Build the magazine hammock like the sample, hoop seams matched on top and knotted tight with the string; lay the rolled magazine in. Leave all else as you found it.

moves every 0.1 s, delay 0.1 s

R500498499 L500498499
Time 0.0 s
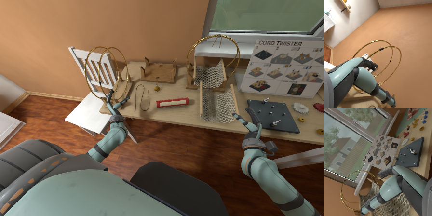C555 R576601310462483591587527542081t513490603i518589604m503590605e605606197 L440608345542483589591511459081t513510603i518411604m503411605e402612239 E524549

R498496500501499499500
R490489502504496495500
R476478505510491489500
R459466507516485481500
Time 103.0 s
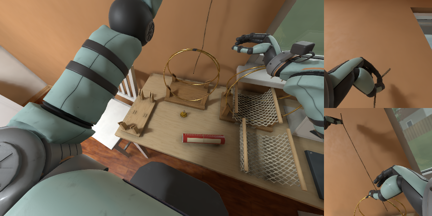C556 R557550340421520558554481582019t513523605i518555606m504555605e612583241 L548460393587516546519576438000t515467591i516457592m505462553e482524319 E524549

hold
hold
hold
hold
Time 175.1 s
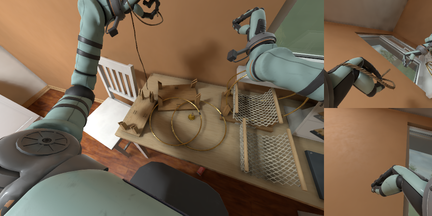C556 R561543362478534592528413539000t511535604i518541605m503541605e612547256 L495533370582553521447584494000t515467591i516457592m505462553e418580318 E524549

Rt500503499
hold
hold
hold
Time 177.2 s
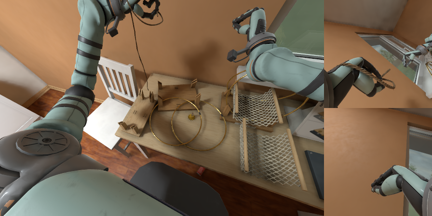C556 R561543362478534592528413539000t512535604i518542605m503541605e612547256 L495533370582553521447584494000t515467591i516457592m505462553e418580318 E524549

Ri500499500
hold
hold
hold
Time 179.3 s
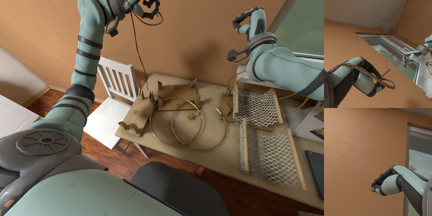C556 R561543362478534592528413539000t512536604i518543605m503541605e612547256 L495533370582553521447584494000t515467591i516457592m505462553e418580318 E524549

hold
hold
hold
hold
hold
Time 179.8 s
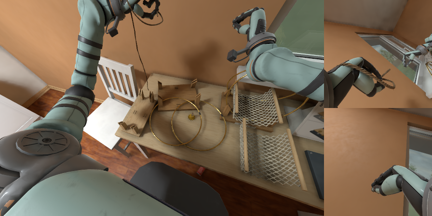C556 R561543362478534592528413539000t512536604i518543605m503541605e612547256 L495533370582553521447584494000t515467591i516457592m505462553e418580318 E524549

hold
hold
Ri500498499
hold
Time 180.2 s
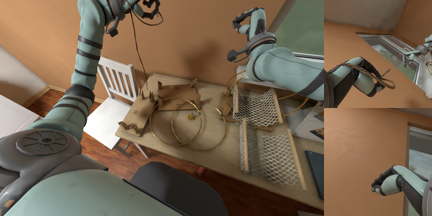C556 R561543362478534592528413539000t512536604i518543605m503541605e612547256 L495533370582553521447584494000t515467591i516457592m505462553e418580318 E524549

hold
Rm500499499
R499499499500499500500
R494498498501497500500
R484497497503492500500e497502504
R472498496504486499500e495504506
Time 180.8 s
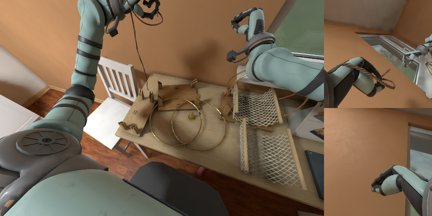C556 R558543362475533591527412539000t512536604i519543605m503541605e612548257 L495533370582553521447584494000t515467591i516457592m505462553e418580318 E524549

R460500493504481499500e493508507
R450505489503476498500e491512509 L500498498
R443512484500471496500e489515510
R440522479496468493500e488518510
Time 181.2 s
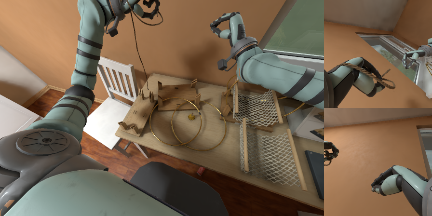C556 R538544358449530581512410541000t512536604i519543605m503541605e609550260 L495533369582553521447584494000t515467591i516457592m505462553e418579318 E524549

R440533475492468490500e486520511
R444546473487471486500e484523511
R451557474481475481500e482524511
R463566477477482477500e480526510
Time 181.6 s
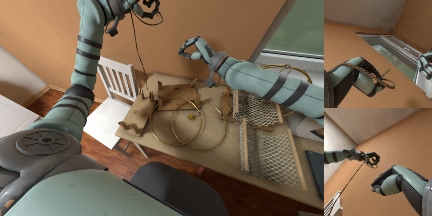C556 R515559349427547551481416550000t512536604i519543605m503541605e604557264 L495533369582553521447584494000t515467591i516457592m505462553e418580318 E524549

R477570482476493474500e479527509
R492569491476504472500e478525507
R507564501478514472500e477521507
R518555508483522473500e477519507
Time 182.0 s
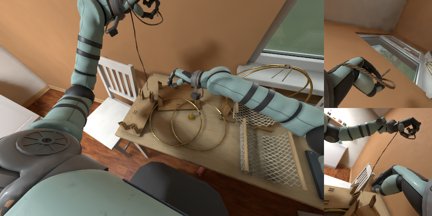C556 R505595341452586516448457574000t512536604i519543605m503541605e595568268 L495533369582553521447584494000t515467591i516457592m505462553e418580318 E524549

R527544514489530475500e477519506
R533529518496535478500e477517505
R535515518502537481500e478515503
R534504515507537485500e478514503
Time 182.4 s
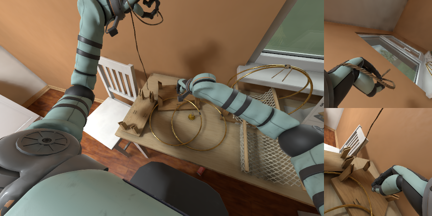C556 R517612347486598515473482595000t512536604i519543605m503541605e586577270 L495533369582553521447584494000t515467591i516457592m505462553e418579318 E524549

R531495512511534488500
R527489508514529491500
R523487505514525493500
R518487502512519495500
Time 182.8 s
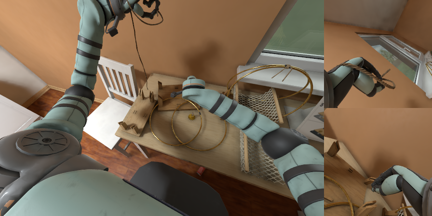C556 R532610354516594530522467592000t512536604i519543605m503541605e578582270 L495533369582553521447584494000t515467591i516457592m505462553e418579318 E524549

R512489500509513496500
R506493499506507497500
R503496499
hold
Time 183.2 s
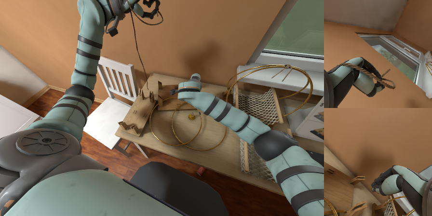C556 R537607355526589537535455583000t512536604i519543605m503541605e574585270 L495533369582553521447584494000t515467591i516457592m505462553e418579318 E524549

hold
hold
hold
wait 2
R501498498500501500500
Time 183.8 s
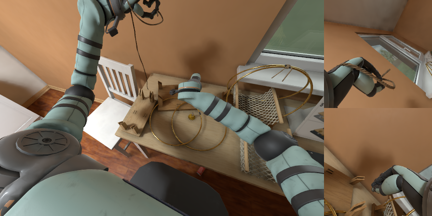C556 R537607355527589537534455583000t512536604i519543605m503541605e574585270 L495533369582553521447584494000t515467591i516457592m505462553e418579318 E524549

hold
R500499498
hold
R500500498
R496507496503501500500t500499499i500502500m500503500
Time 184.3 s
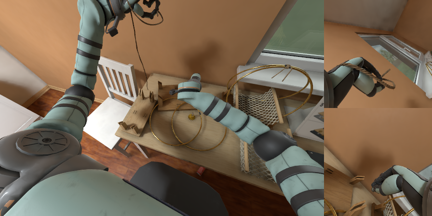C556 R537607355527589537535455582000t512536604i519543605m503541605e574586270 L495533369582553521447584494000t515467591i516457592m505462553e418579318 E524549

R491516494506503500500t500491500i501509501m500509501e492508497
R487525491508504499500t500485500i500514501m499516502e486512495
R485531490510505499500i500513500m500513500e480517493
R484532490510506499500e477518492
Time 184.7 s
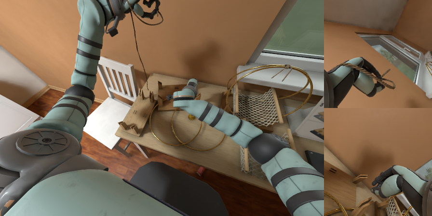C556 R534614353529586542538449577007t512530604i519550606m503549606e570590268 L495533369582553521447584494000t515467591i516457592m505462553e418580318 E524549

R485529490509505499500i499503499e476515493
R488522492508504499500e480510495
R491516494506503499500t501500500e485504498
R496508496e492500501
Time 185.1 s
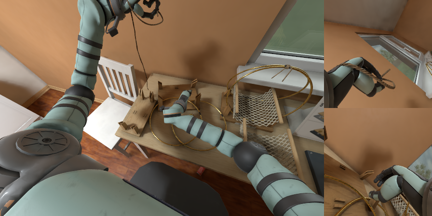C556 R528627350534579551542438566023t512521604i518557605m503557605e561596265 L495533369582553521447584494000t515467591i516457592m505462553e418579318 E524549

hold
hold
hold
hold
R500498499
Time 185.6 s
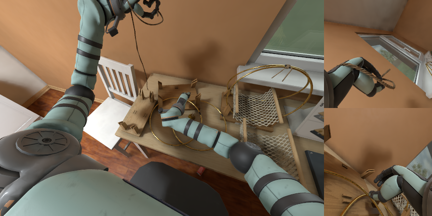C556 R526629349535577553543437564023t513522604i518557605m503557605e559596265 L495533369582553521447584494000t515467591i516457592m505462553e418579318 E524549

hold
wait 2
R499499502499497501500
R496501505496493502500t500504500i500498500m500499500
R495502508494490503500t500502500i500499500m500498500
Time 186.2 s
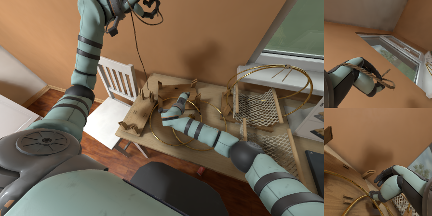C556 R526629350534578553542437566023t513522604i518557605m503557605e560596266 L495533369582553521447584494000t515467591i516457592m505462553e418579318 E524549

R494502511493489504500t500502500i500499500m500499500
R493502512492488504500t500506498i500496499m500498499
R493503511492488504500t500501500i500499500m501500500
R495504509494489503500t500504499i500497499m500499499
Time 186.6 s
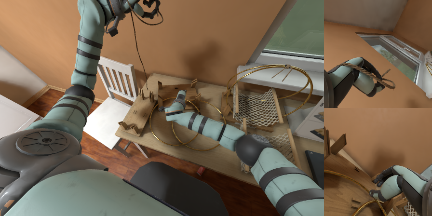C556 R522631355522585549533447578019t513524604i518556605m503555605e563591269 L495533369582553521447584494000t515467591i516457592m505462553e418579318 E524549

R497504508495492503500t501504499i500497499m500498500
R499507507497495502500t500497501i500501501m500500501
R501510506
R502511506i500503501
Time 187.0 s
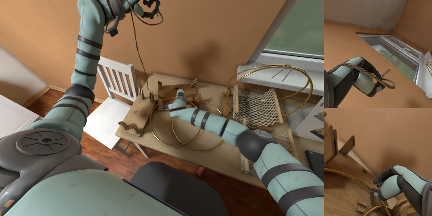C556 R521636359513589544525454585014t513527604i518553605m503554605e564587271 L495533369582553521447584494000t515467591i516457592m505462553e418579318 E524549

R502510505
R502505502
hold
R501499499
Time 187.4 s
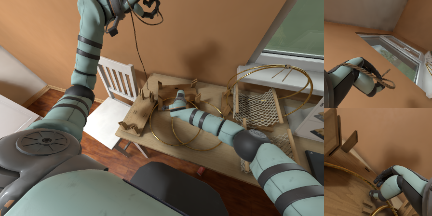C556 R521639362513589544525454585019t512524604i518555605m504555606e560587271 L495533369582553521447584494000t515467591i516457592m505462553e418579318 E524549

Rt500503500i500498500m500497500e498496502
Rt500505500i500495500m500494500
Rt500505500
Rt500505500i500495500m500494500
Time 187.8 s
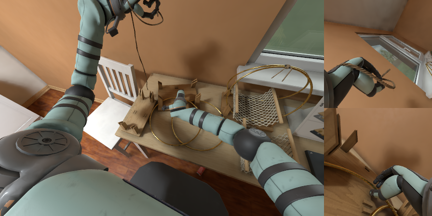C556 R521640362513589544525454585013t513527605i518553605m504552606e560587272 L495533369582553521447584494000t515467591i516457592m505462553e418580318 E524549

R500498498t500505500i500495500m500494500
Ri500495500m500494500
Rt500499500i500495500m500494500
Ri500495500
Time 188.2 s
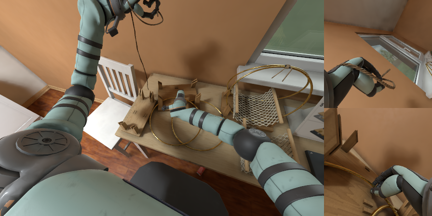C556 R521640362513589544525454585003t513530605i518547605m504545606e560587272 L495533369582553521447584494000t515467591i516457592m505462553e418580318 E524549

Rt500503499i500498500m500499499
Rt501508498i499498498m500498498
Rt501511497i499497498m500498498
Rm500497498
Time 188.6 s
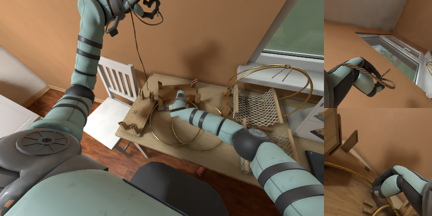C556 R521640362513589544525454585000t513531604i518544605m504543605e560587272 L495533369582553521447584494000t515467591i516457592m505462553e418579318 E524549

Rt500507498i500497499
Ri500496498
R501497499t500504499
R502493503
R502489506500501500500i500497499m500499500
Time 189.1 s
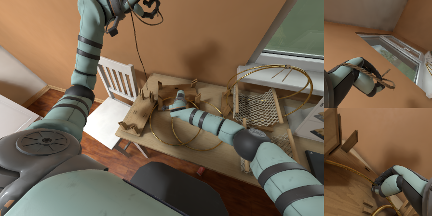C556 R521640362513589544525454585000t513535604i517543604m503541604e560587272 L495533369582553521447584494000t515467591i516457592m505462553e418579318 E524549

R503487507500502500500t500505498
R503485507500502500500t500506498i500498500
R503483507501502500500
R504482506501503500500
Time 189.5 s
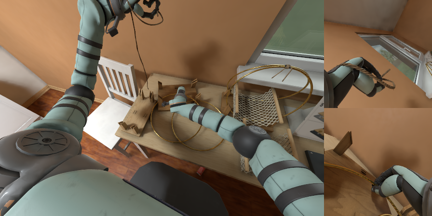C556 R522636365514589544526454585000t513535604i518543604m503541604e559584273 L495533369582553521447584494000t515467591i516457592m505462553e418580318 E524549

R504480505501503500500
R504478504502503499500m500499499
R504477502502503499500i500497498
R503476501502503499500e502490505
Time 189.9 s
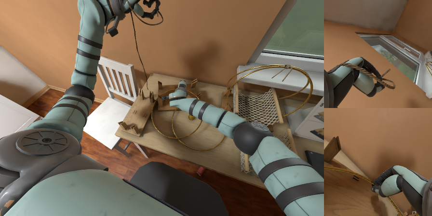C556 R524627368516588544530453583000t513535604i518544605m503541604e559581275 L495533369582553521447584494000t515467591i516457592m505462553e418579318 E524549

R503474499502503499500e503490505
R503473498502503499500e504492503
R502474497502503500500
R502478497502502499500
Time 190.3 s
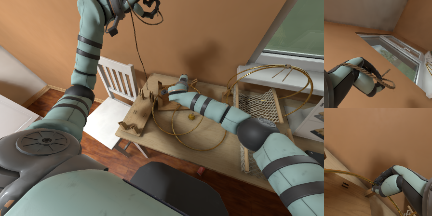C556 R525617369519587546533450580000t513535603i518543604m503541604e561578276 L495533369582553521447584494000t515467591i516457592m505462553e418579318 E524549

R502487498502501499500
R501494498
R500498498
hold
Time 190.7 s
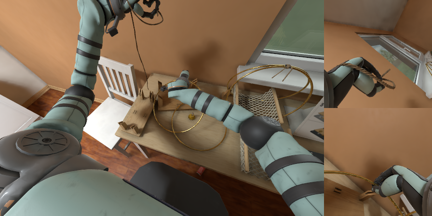C556 R526611368521586547534448578000t513535603i518543604m503541604e562577277 L495533369582553521447584494000t515467591i516457592m505462553e418579318 E524549

Rt501505498
Ri499497499
hold
hold
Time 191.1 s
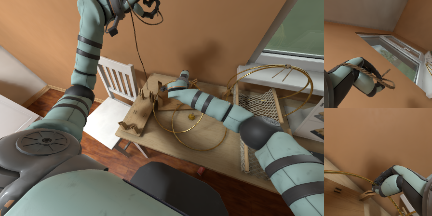C556 R525611368521586547534448578000t513536603i518544604m503541604e562577277 L495533369582553521447584494000t515467591i516457592m505462553e418579318 E524549

hold
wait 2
R500489496
R500480495501501500500
R501476494502501499500
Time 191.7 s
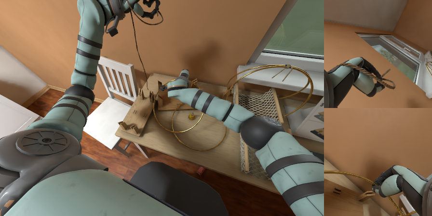C556 R525608368521585548534448578000t513536603i517544604m503541604e563577277 L495533369582553521447584494000t515467591i516457592m505462553e418579318 E524549

R501477494503501499500
R501477494503501499500e503493502
R501477494502501499500e503492502
R501478494502501499500e502494502
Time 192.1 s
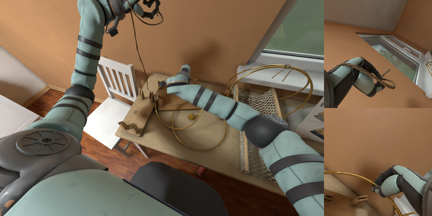C556 R525599366523583550535445576000t513535603i517544604m503541604e565575277 L495533369582553521447585494000t515467591i516457592m505462553e418580318 E524549

R500481494
R501487496501501499500
R501494498
hold
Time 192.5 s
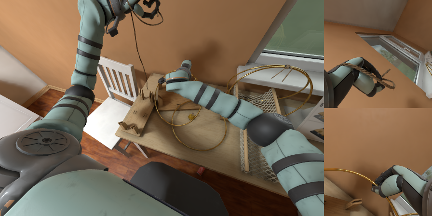C556 R525593365524582551535443574000t513535603i517544604m503541604e566574277 L495533369582553521447584494000t515467591i516457592m505462553e418580318 E524549

hold
hold
R499492490501497500500
R497486482502494500500
R496483480502493500500
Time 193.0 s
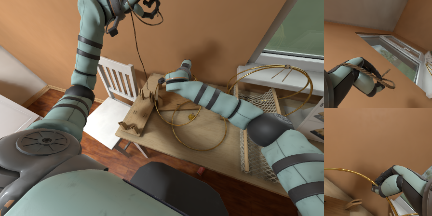C556 R525593364524582552535443574000t513535603i517544604m503541604e567574277 L495533369582553521447584494000t515467591i516457592m505462553e418580318 E524549

R496484480502493499500
R494485479502493499500e514498497
R494486478502493499500
R493487478503494499500
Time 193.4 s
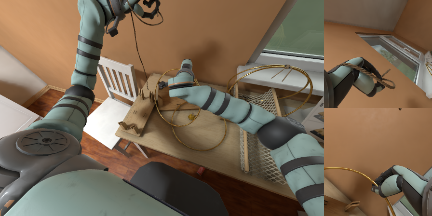C556 R522586355518580557525440576000t513535603i517544604m503541604e573575275 L495533369582553521447584494000t515467591i516457592m505462553e418580318 E524549

R492488478504494499500
R493488478504494499500
R492489478503495499500e506501498
R491490478504495499500e504501498
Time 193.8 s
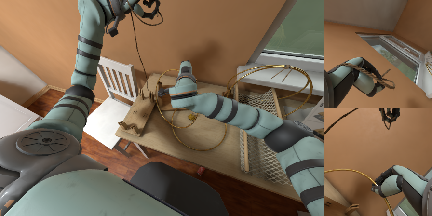C556 R519581346514576563517435574000t513535603i517544604m503541604e577577273 L495533369582553521447585494000t515467591i516457592m505462553e418580318 E524549

R491491478504496499500e502503498
R491492478504497500500
R489494478504497500500
R489494477504497499500
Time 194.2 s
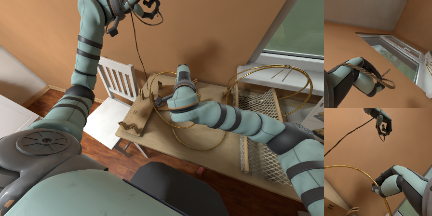C556 R515577337511572568512431571000t513535603i517544604m503541604e578579272 L495533369582553521447584494000t515467591i516457592m505462553e418580318 E524549

R489494477504497499500e495506499
R490491479504498500500e494504500
R492488480503499500500e493504500
R495483484502500499500
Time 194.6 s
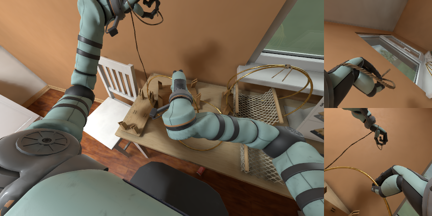C556 R510575329508568572508427568000t513535603i517544604m503541604e576582271 L495533369582553521447584494000t515467591i516457592m505462553e418579318 E524549

R499479488502501499500
R501476490502502500500
R502476491502502500500
R502477492502502500500
